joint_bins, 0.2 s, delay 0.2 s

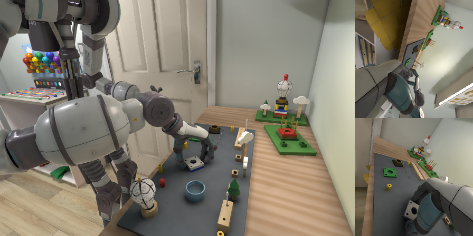R joints 19 47 -34 116 43 -57 4, 527 -181 31, 0 0 -100, 78 63 1, 63, tips 21 16 153, 30 99 154, 6 99 154. L joints -33 19 0 119 128 -44 40, 319 127 146, 30 -72 62, -69 29 66, 119, tips 21 14 152, 30 -130 154, 6 -130 154. Torso joints 563. Base. Camera 632 -689 415, -26 88 -40, 96 25 -7

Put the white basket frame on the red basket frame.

128 128 128 128 128 128 128 106 128 129 128 128 126 128 128 126 128 128 128 128 128 128 128 128 255 128 128 128 128 128 128 128 128 128 128 128 128 128
